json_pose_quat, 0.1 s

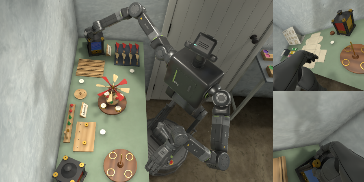R 161 -824 177, -1 0 -100, 2 -100 0, 23, tips 15 28 124, 24 67 125, 6 65 125, -10 42 56, -22 42 51. L 484 203 287, 0 0 -100, -100 0 0, 96, tips 15 12 123, 21 -106 124, 4 -106 125, -13 -107 122, -28 -104 102. Base. Camera 939 374 1521, -45 -37 -81, -74 67 10
{"right": {"position": [0.161, -0.824, 0.177], "rotation": [0.000, 1.000, 0.008, -0.003], "gripper": 0.023, "thumb": [0.015, 0.028, 0.124], "index": [0.024, 0.067, 0.125], "middle": [0.006, 0.065, 0.125], "ring": [-0.010, 0.042, 0.056], "little": [-0.022, 0.042, 0.051]}, "left": {"position": [0.484, 0.203, 0.287], "rotation": [0.001, 0.707, -0.707, 0.000], "gripper": 0.096, "thumb": [0.015, 0.012, 0.123], "index": [0.021, -0.106, 0.124], "middle": [0.004, -0.106, 0.125], "ring": [-0.013, -0.107, 0.122], "little": [-0.028, -0.104, 0.102]}, "base": [0.000, 0.000, 0.000]}

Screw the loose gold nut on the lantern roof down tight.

{"right": {"position": [0.160, -0.824, 0.178], "rotation": [0.000, 0.983, 0.182, -0.002], "gripper": 0.027, "thumb": [0.014, 0.026, 0.123], "index": [0.024, 0.068, 0.125], "middle": [0.006, 0.068, 0.125], "little": [-0.021, 0.041, 0.051]}, "left": {"position": [0.483, 0.203, 0.287], "rotation": [0.000, 0.707, -0.707, 0.000]}}
